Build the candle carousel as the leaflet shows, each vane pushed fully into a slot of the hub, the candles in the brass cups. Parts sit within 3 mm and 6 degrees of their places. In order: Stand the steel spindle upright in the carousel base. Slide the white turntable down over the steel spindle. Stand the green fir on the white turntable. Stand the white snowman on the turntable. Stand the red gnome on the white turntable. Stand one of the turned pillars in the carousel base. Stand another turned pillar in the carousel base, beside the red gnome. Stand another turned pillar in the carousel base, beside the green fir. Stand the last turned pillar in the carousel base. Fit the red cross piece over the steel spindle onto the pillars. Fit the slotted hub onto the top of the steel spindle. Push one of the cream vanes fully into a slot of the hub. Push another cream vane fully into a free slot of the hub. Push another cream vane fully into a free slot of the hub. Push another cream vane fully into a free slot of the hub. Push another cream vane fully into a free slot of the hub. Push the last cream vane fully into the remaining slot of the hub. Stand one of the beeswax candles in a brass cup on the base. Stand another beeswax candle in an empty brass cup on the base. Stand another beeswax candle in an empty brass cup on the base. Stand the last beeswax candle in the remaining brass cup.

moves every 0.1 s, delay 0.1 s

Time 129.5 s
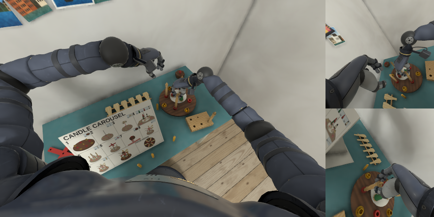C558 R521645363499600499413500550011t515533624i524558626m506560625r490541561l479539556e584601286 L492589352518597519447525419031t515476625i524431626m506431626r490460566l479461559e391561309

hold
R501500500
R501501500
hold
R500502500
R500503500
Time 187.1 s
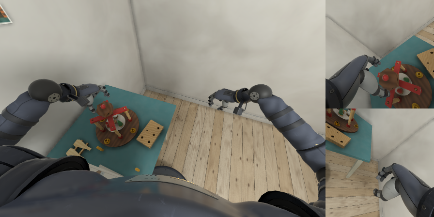C558 R571639340503600505429499570030t515525624i524569625m507570626r491540565l479539560e621595251 L425618332500600501465501406086t515504624i524403625m506403625r490460566l479461560e371588245

hold
hold
R500498500 L500498500
R500491500e500491500 L500492500e500491501
R500482500e500482500 L500483500e500482501
R500476500e500478500 L500476499e499477502
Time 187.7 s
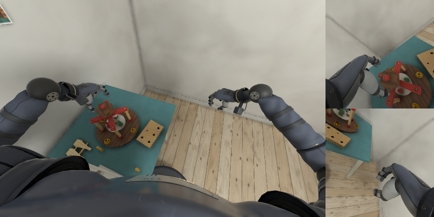C558 R571638340503600505429499570030t515525624i524569625m507570626r491540565l479539560e621594251 L425617332500600501465501406086t515504624i524403625m506403625r490460566l479461560e371587245

R500476499e501479500 L500475499e499478502
R500477500e500480500 L500478500e500480502
R500480500e500480500 L500480500e500481501
R500485500e499482500 L500484500e501482500
R500491500e498486499 L500491500e501486499
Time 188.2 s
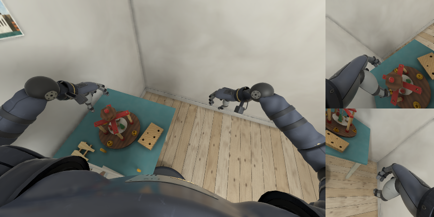C558 R571637340503600505429499570030t515525624i524569625m507570626r491540565l479539560e621594251 L425615332500600501465501406086t515504624i524403625m506403625r490460566l479461560e370586246

Le502494499
hold
hold
hold
hold
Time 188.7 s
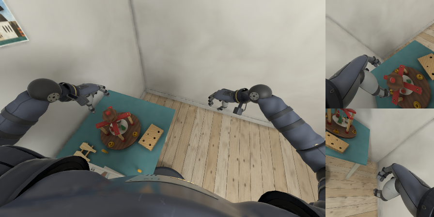C558 R571639340503600505429499570030t515525624i524569625m507570626r491540565l479539560e621595251 L425617332500600501465501406086t515504624i524403625m506403625r490460566l479461560e371587245

B500500506
B500500520
R499500500 B500500538
R498500501 L498501499 B500500552
B500500561
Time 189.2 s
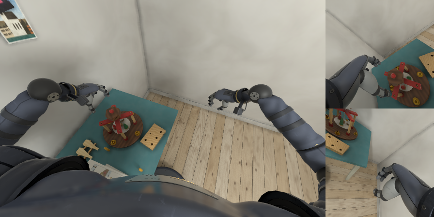C558 R571639340503600505429499570030t515525624i524569625m507570626r491540565l479539560e620595251 L425617332500600501465501406086t515504624i524403625m506403625r490460566l479461560e370587246

R498499500 L498500499 B500500565
B500500564
B500500556
B500500544
B500500528
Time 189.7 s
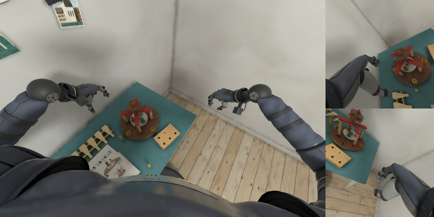C558 R571639340503600505429499570030t515525624i524569625m507570626r491540565l479539560e621595251 L425618332500600501465501406086t515504624i524403625m506403625r490460566l479461560e371588245

R502500500 L502500501
R503500499
L502499501
hold
R499500500
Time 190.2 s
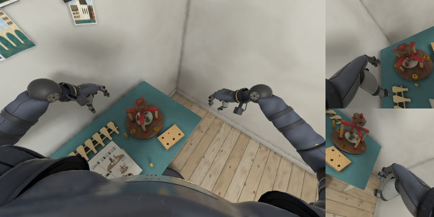C558 R571639340503600505429499570030t515525624i524569625m507570626r491540565l479539560e621595251 L425617332500600501465501406086t515504624i524403625m506403625r490460566l479461560e371587245

hold
hold
hold
hold
Li499499500m500501500
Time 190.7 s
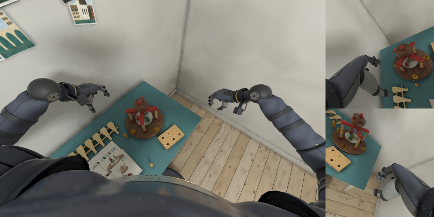C558 R571639340503600505429499570030t515525624i524569625m507570626r491540565l479539560e621595251 L425617332500600501465501406086t515504624i524403625m506403625r490460566l479461560e371587245

Lt500502500i497497500m499517496
Lt500505499i494494499m499543480
Lt500507499i493493498m500547462
Lt501506499m501531459
hold
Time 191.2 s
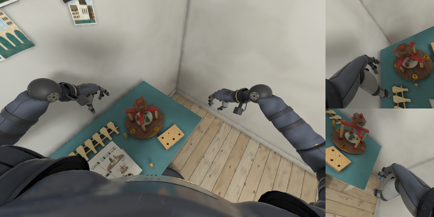C558 R571639340503600505429499570030t515525624i524569625m507570626r491540565l479539560e621595251 L425617332500600501465501406073t515508624i518397625m505445604r490460566l479461560e371587245

Li499499500m501503490
Lt500501500m500501494
hold
Lt500497501i500501501
L498502499t500488502i500509502
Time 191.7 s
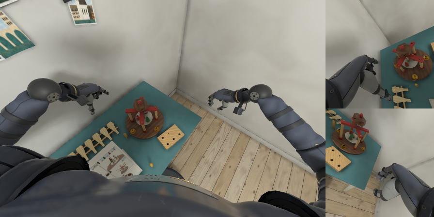C558 R571639340503600505429499570030t515525624i524569625m507570626r491540565l479539560e621595251 L425617332500600501465501406072t515513623i515394624m506457575r490460566l479461560e371587245

L495505496500501500500t500487501i500511501
L490512492500502499500t500489500i500515497
L484519488499502499500t500492496i500512492
L478526483499503499500t500491490i501514483
L473531479499505498500t501488483i501511486
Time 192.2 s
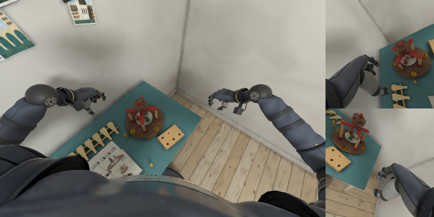C558 R571639340503600505429499570030t515525624i524569625m507570626r491540565l479539560e621595251 L421623329501600500463500407046t516496624i515413621m506457575r490460566l479461560e372590238

L470535477499505498500t500491486i500504492
L469536477499505499500i500503498
L469536477498505499500t500497497
L470536478498505499500t500499500
L470536478499505498500t500494499i501507498m500500497r500500498l500500498
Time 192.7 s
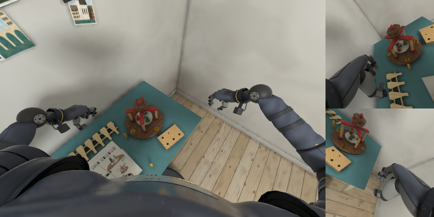C558 R571639340503600505429499570030t515525624i524569625m507570626r491540565l479539560e621595251 L405641317504600498455500411028t516483607i516424608m506457575r490460566l479461560e378591219

L469536477499505498500t500498500i500502500m500500499r499500500l501500500
L469536476499505499500i500499500r500500501
L470536477499506499500m500500501r500500501l500500501
L470536477498506499500m500500501
L470536478498505499500
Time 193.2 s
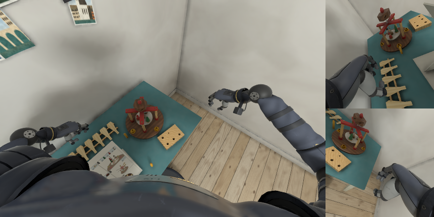C558 R571639340503600505429499570030t515525624i524569625m507570626r491540565l479539560e621595251 L388661304507600495446500416024t516480607i517426607m506457574r490460566l479461560e382592213

L470536477499505498500
L470536477499505498500
L470536477498505499500
L470535478498506499500
L472532480499505499500
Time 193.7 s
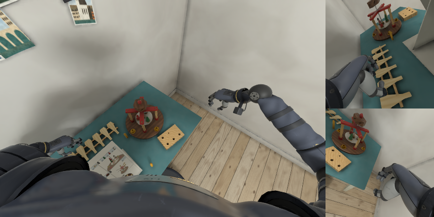C558 R571639340503600505429499570030t515525624i524569625m507570626r491540565l479539560e621595251 L372681291510599491439500421025t516481607i517426607m506457574r490460566l478461560e384599218

L477527482499504499500
L483520487499503500500
L489513492
L494506495499501501500
L498502498
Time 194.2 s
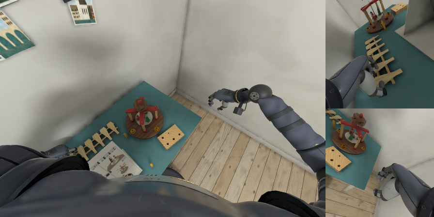C558 R571639340503600505429499570030t515525624i524569625m507570626r491540565l479539560e621595251 L361694283512599490433500425025t516481607i517426607m506457574r490460566l478461560e384604229

hold
L500500500500500500500
hold
hold
L500502500
L501506499
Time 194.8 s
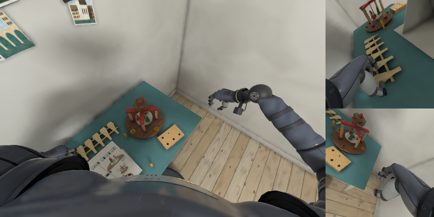C558 R571639340503600505429499570030t515525624i524569625m507570626r491540565l479539560e621595251 L360695283511599489433499426025t516481607i517426607m506457574r490460566l478461560e384604230

L502511498
L502515498
L502515498501500500500
L501512499
L501507499
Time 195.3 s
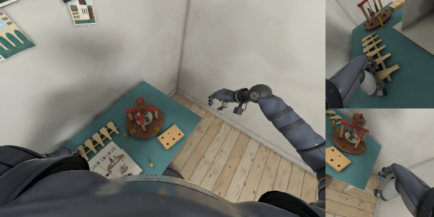C558 R571639340503600505429499570030t515525624i524569625m507570626r491540565l479539560e621595251 L361702282512599490433500426025t516481607i517426607m506457574r490460566l478461560e386607234

hold
hold
hold
Lt501496500i501505501
hold
Li500505500
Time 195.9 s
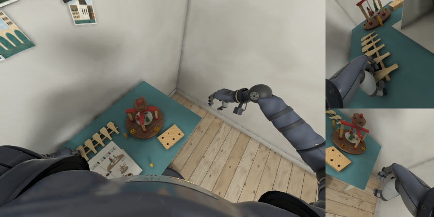C558 R571639340503600505429499570030t515525624i524569625m507570626r491540565l479539560e621595251 L361703282511599490433500426023t516480607i517427607m506457574r490460566l478461560e386608235

Lt500497500i500505500
Li500505500
Lt500497500i501505500
Lt501497500i501505500
Lt500500499i500502499m500500499r500500499l501500499
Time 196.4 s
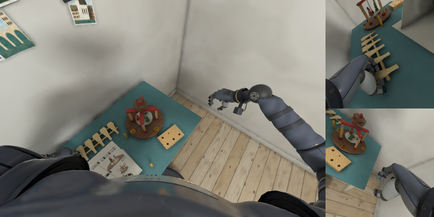C558 R571639340503600505429499570030t515525624i524569625m507570626r491540565l479539560e621595251 L361703282511599490433500426014t517475607i518435608m506457574r490460566l478461560e386608235

Lm500500498r500500498l501500498
Li500501499m500500497r500500498
L500498500r500499498l500500498
L500495500
L500491500
L500487501
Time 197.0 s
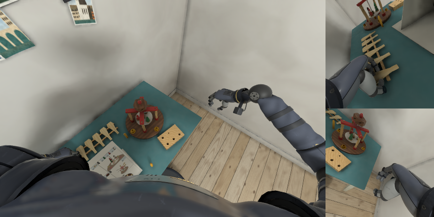C558 R571639340503600505429499570030t515525624i524569625m507570626r491540565l479539560e621595251 L361702281511599490433500426015t517476606i517435608m506457571r490459563l479461557e386607234

L500488500
L500491500
L500495500
L500498500
hold
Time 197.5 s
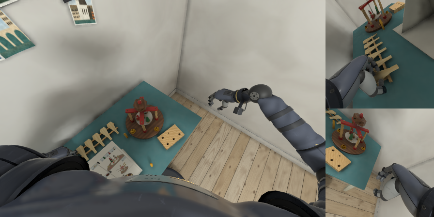C558 R571639340503600505429499570030t515525624i524569625m507570626r491540565l479539560e621595251 L361697282511599490433500426015t517476606i517435608m506457571r490459563l479461557e385605230

hold
L503498503499500500500
L507495507498499501500
L513491514497497502500
L520487520497495503500e497492486
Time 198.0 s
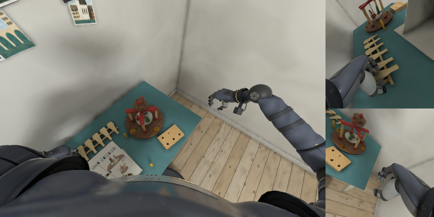C558 R571639340503600505429499570030t515525624i524569625m507570626r491540565l479539560e621595251 L363695284510599488434498425015t517476606i517435608m506457571r490459563l479461557e385604228

L527482527496493504500
L532479531494492505500
L534478533494492505500
L534478534494492505500
L533478534494492505500
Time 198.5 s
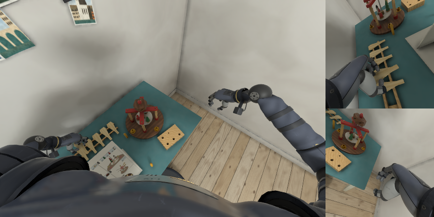C558 R571639340503600505429499570030t515525624i524569625m507570626r491540565l479539560e621595251 L379685299504598479445484418015t517476606i517435608m506457571r490459563l479461557e382599224

L533478535494492504500
L534478535494491504500
L534478534493491505500
L534478534493492505500
L533477535494492505500e505511537
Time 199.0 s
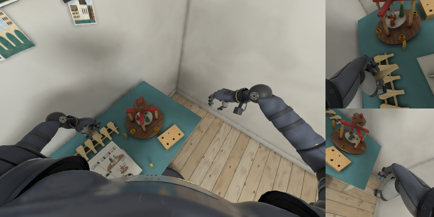C558 R571639340503600505429499570030t515525624i524569625m507570626r491540565l479539560e621595251 L397673318498594467460469414015t517476606i517435608m506457571r490459563l479461557e377597236

L533477534494492505500
L534478534494492505500
L534478534494492505500
L534478534494491505500
L533478534494492505500
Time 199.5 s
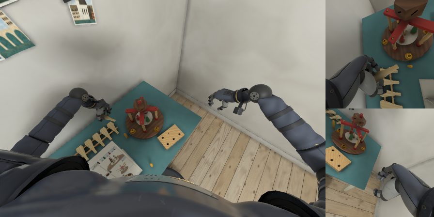C558 R571639340503600505429499570030t515525624i524569625m507570626r491540565l479539560e621595251 L415660336495589456477456413015t517476606i517435608m506457571r490459563l479461557e383603259

L533479534494492505500
L532480532494493505500
L529482528495494504500
L526487519496495503500
L522493510498497502500
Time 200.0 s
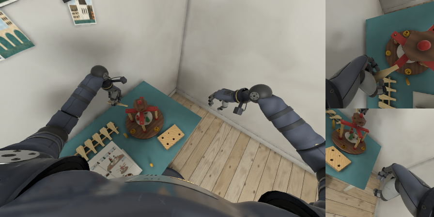C558 R571639340503600505429499570030t515525624i524569625m507570626r491540565l479539560e621595250 L432649352494584445493445417015t517476606i517435608m506457571r490459563l479461557e398607285

L517498503
L512500499500500500500
L506500499
L502500500
hold
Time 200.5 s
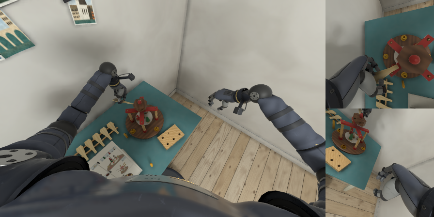C558 R571639340503600505429499570030t515525624i524569625m507570626r491540565l479539560e621595251 L439648353494583444495444417015t517476606i517435608m506457571r490459563l479461557e405607290

hold
L500501500500499498500
L501502499500499497500
L502501499500499498500
L503500500
L503500500
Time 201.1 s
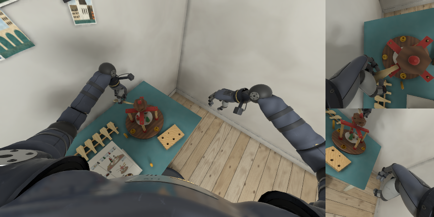C558 R571639340503600505429499570030t515525624i524569625m507570626r491540565l479539560e621595251 L440649353497583444495444417015t517476606i517435608m506457571r490459563l479461557e405608290

L504500499
L505500499
L504501499
hold
L501500500
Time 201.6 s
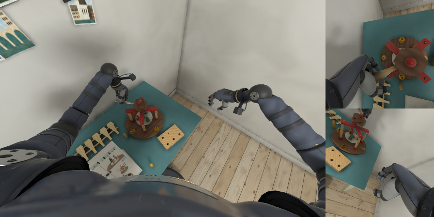C558 R571639340503600505429499570030t515525624i524569625m507570626r491540565l479539560e621595251 L442649353497583444495444417015t517476606i517435608m506457571r490459563l479461557e406608290

hold
hold
L504500499
L507500498
L509500498
L509500499500501501500
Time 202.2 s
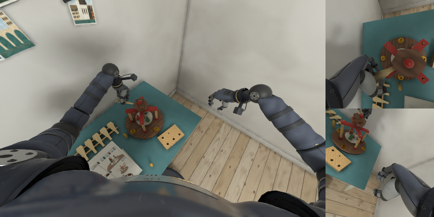C558 R571639340503600505429499570030t515525624i524569625m507570626r491540565l479539560e621595251 L444649353497583444495444417015t517476606i517435608m506457571r490459563l479461557e407609290

hold
L502500500
hold
hold
hold
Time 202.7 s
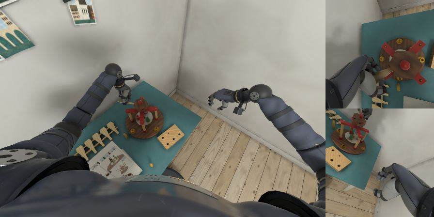C558 R571639340503600505429499570030t515525624i524569625m507570626r491540565l479539560e621595251 L446649352496583444495444417015t517476606i517435608m506457571r490459563l479461557e408609290

Li500501499m500500499r500500499
hold
Lt500501500i500499500m500500501r500500501
Lt500502500i500498500m500500501r500500501
Lt500504500i500497500
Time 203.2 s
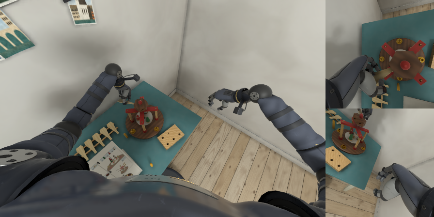C558 R571639340503600505429499570030t515525624i524569625m507570626r491540565l479539560e621595251 L446649352496583444495444417016t517476606i517434608m506457571r490459563l479461557e408609291

Lt499506500i499491500m500500501l500500501
Lt499503500i499493500m500500502r500500502l500500502
Li499495500m500500502
hold
Lm500500501r500501501
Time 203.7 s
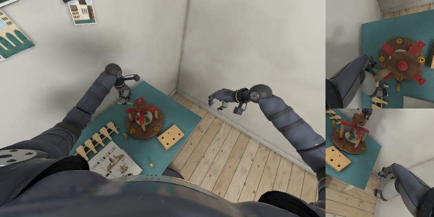C558 R571639340503600505429499570030t515525624i524569625m507570626r491540565l479539560e621595251 L446649352496583444495444417025t516481606i516426608m506457573r490459565l478461559e408609291

hold
hold
Ll500500501
L500498501
L500494504
L499488507501500499500
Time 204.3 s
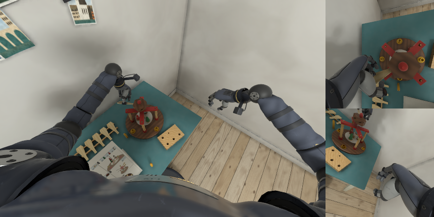C558 R571639340503600505429499570030t515525624i524569625m507570626r491540565l479539560e621595251 L446649353496583444495444417025t516481606i516425608m506457574r490460566l478461560e408609291

L497484510
L490484510502502499500
L480491505503505497500
L467498499505507495500
L455502494508509494500
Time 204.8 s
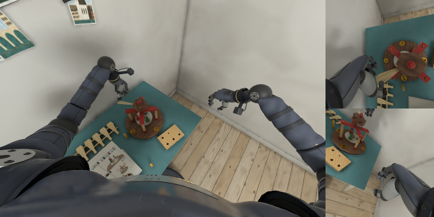C558 R571639340503600505429499570030t515525624i524569625m507570626r491540565l479539560e620595250 L440643357496585448488447416025t516481606i516425608m506457574r490460566l478461560e405606292

L448503493509510494500
L446503493509511493500
L447503490509512492500
L450500484510512492500
L457496475510512493500e474490457
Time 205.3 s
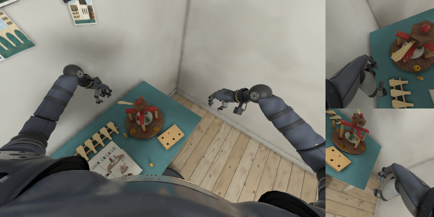C558 R571639340503600505429499570030t515525624i524569625m507570626r491540565l479539560e621595251 L412644353499593463465465413025t516481606i516425608m506457574r490460566l478461560e387602276

L468490464510511493500e478491450
L477489454509511493500e484493445
L483493449508511494500e493498442
L484504450506509494500
L482519455504507495500
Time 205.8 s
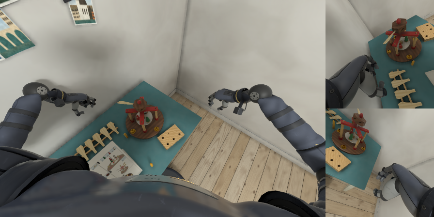C558 R571639340503600505429499570030t515525624i524569625m507570626r491540565l479539560e621595251 L397641332505598481444487418025t516481606i516425608m506457574r490460566l478461560e377598248

L480532462503505497500
L479541469502503498500
L479544473501503498500
L480544474501503499500
L480544474501502499500
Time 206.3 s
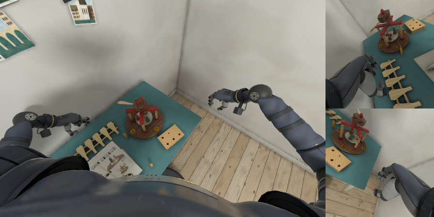C558 R571639340503600505429499570030t515525624i524569625m507570626r491540565l479539560e621595251 L386660313509599486437495423025t516481606i516425608m506457574r490460566l478461560e383603229

L480544474501502499500
L480544474501502499500
L480543475502502499500
L481541476502502500500
L484535479501502500500
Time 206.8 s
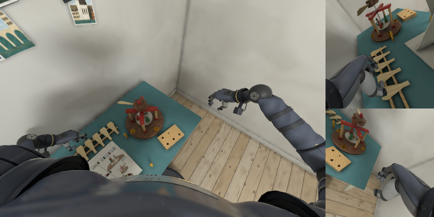C558 R571639340503600505429499570030t515525624i524569625m507570626r491540565l479539560e621595251 L375684299512599488434499425025t516481606i516425608m506457574r490460566l478461560e389607227

L488527484
L492518490501501500500
L495510494
hold
hold
